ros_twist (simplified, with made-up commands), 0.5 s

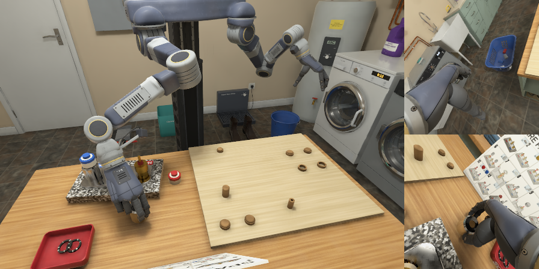R 565 -422 38, 0 0 -100, 97 23 0, 48, tips 15 15 124, 23 79 126, 6 77 125, -10 40 66, -22 39 59. L 348 424 169, 0 0 -100, -80 -60 0, 96, tips 15 12 123, 21 -106 124, 4 -106 125, -13 -107 122, -28 -104 102. Base. Camera 1005 -417 539, -76 34 -55, 42 91 -2

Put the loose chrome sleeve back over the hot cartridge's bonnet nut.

right_twist: {linear: {x: 0.000, y: 0.000, z: 0.013}, angular: {x: 0.00, y: 0.00, z: 0.02}}
right_gripper: {position: 0.030}
right_thumb: {thumb_x: 0.001, thumb_y: 0.010, thumb_z: -0.002}
right_index: {index_x: 0.000, index_y: -0.012, index_z: 0.000}
right_middle: {middle_x: 0.000, middle_y: -0.007, middle_z: -0.001}
right_ring: {ring_x: 0.000, ring_y: 0.000, ring_z: 0.000}
right_little: {little_x: 0.000, little_y: 0.000, little_z: 0.000}
left_twist: {linear: {x: 0.000, y: 0.000, z: 0.000}, angular: {x: 0.00, y: 0.00, z: 0.00}}
left_gripper: {position: 0.096}
left_thumb: {thumb_x: 0.000, thumb_y: 0.000, thumb_z: 0.000}
left_index: {index_x: 0.000, index_y: 0.000, index_z: 0.000}
left_middle: {middle_x: 0.000, middle_y: 0.000, middle_z: 0.000}
left_ring: {ring_x: 0.000, ring_y: 0.000, ring_z: 0.000}
left_little: {little_x: 0.000, little_y: 0.000, little_z: 0.000}
cmd_vel: {linear: {x: 0.000, y: 0.000}, angular: {z: 0.000}}
